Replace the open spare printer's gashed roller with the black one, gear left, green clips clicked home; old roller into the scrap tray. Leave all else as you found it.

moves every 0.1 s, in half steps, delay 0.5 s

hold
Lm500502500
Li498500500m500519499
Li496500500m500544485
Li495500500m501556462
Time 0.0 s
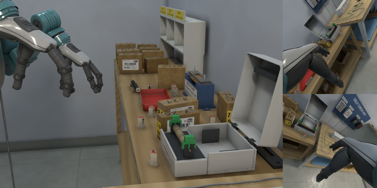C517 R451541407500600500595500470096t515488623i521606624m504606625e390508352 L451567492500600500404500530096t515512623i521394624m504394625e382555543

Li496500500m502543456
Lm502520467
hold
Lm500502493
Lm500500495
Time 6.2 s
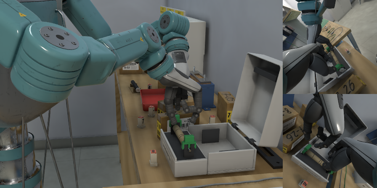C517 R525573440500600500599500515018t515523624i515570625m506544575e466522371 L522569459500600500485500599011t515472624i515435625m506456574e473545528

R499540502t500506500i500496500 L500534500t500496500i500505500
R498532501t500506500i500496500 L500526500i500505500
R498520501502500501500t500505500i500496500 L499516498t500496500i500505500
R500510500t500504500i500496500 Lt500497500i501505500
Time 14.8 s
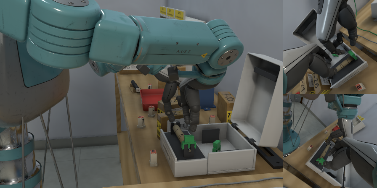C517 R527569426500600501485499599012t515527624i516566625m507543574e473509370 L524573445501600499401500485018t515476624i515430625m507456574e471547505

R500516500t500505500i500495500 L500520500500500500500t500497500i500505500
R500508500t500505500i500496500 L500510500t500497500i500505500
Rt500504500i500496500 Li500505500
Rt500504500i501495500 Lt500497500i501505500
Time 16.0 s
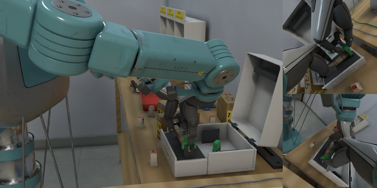C517 R527579426500600500485500599000t515537624i516558625m507543573e473513373 L524584444500600500401500486007t515470625i516440626m507456574e468549506

Li507533483m500500497
R501496502m500500497 Lt503469486i507533482m500500497
Lm500500497
Rm500500497
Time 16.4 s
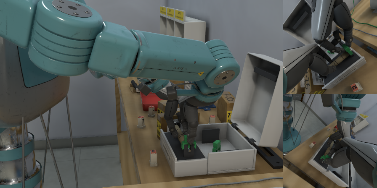C517 R527579426500600500485500599000t515538624i516558625m507544569e472513373 L524584444500600500401500486003t516467623i516442625m507456571e468549506

Lm500500497
hold
Rm500501498 L500506500m500500497
L500514500
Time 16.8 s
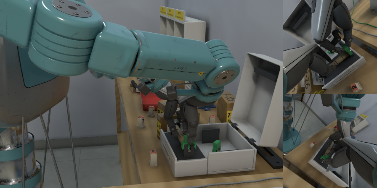C517 R527579426500600500485500599000t515538624i516558625m507544566e473513373 L524584444500600500401500486003t515466623i516442625m507456568e468549506

R500496500 L498520501
R500494500 L498528501
R501488502 L499530502
R501482502 L499530502
R500480500
R503488497
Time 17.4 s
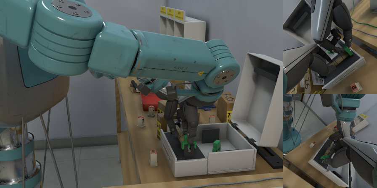C517 R527579426500600500485500599000t515537624i516558625m507544563e473513373 L524584444500600500401500486003t515467623i516442625m507456564e468549505

R503486497t504529486i506471485 L499526502
R502482499t504527488i506473487 L499518502
R501480498t503525489i505474488 L499512502t502483494i503518493
R504482499t503524490i505475489 L498508501t499500500i500501500
